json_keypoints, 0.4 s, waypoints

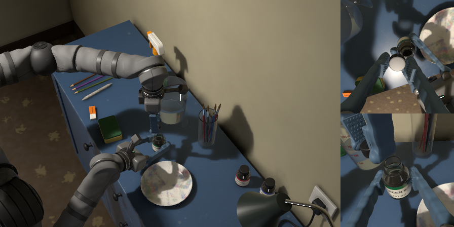R 564 -165 870, 93 0 -37, 0 -100 0, 40. L 567 -144 947, 0 0 -100, -75 -66 0, 30. Camera -57 -838 2131, 45 45 -77, 69 -72 -2
{"right": {"points": [452.5, -165.4, 915.3, 563.8, -135.3, 870.5, 563.8, -195.6, 870.5]}, "left": {"points": [566.9, -144.2, 1066.9, 548.8, -160.6, 946.8, 586.0, -127.5, 947.0]}}

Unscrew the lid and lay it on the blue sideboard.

{"right": {"points": [478.3, -203.9, 908.1, 591.3, -187.5, 863.3, 587.3, -238.0, 863.2]}, "left": {"points": [588.1, -94.9, 999.0, 572.8, -108.3, 879.0, 603.1, -81.4, 879.0]}}
